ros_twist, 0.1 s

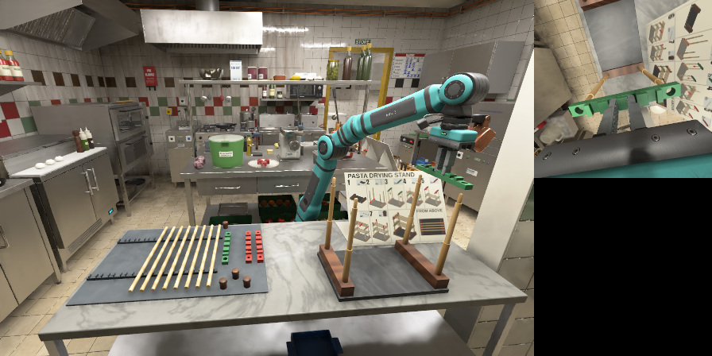R 746 10 368, 0 0 -100, -94 33 0, 17. Base. Camera 1146 -753 589, -85 40 -34, 42 91 0

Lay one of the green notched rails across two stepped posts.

twist: {linear: {x: 0.000, y: 0.002, z: -0.076}, angular: {x: 0.00, y: 0.00, z: 0.00}}
gripper: {position: 0.009}
cmd_vel: {linear: {x: 0.000, y: 0.000}, angular: {z: 0.00}}
